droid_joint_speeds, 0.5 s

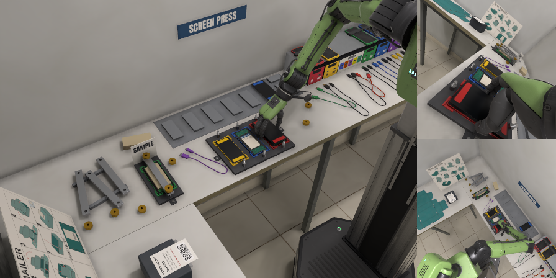R joints -53 56 97 -8 54, 213 -437 33, -1 -3 -100, 100 2 -1, 65, tips 15 7 124, 24 87 126, 6 87 125, -10 40 63. Torso joints 850. Base. Camera 1011 445 1128, -36 -61 -70, -86 52 -1

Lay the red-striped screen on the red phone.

[0.00, 0.00, 0.00, 0.00, 0.00, 0.23, 0.000, -0.014, 0.000, 0.002, 0.009, 0.000, 0.000, 0.011, 0.000, 0.000, 0.000, 0.004, 0.000, 0.000, 0.000, 0.000]
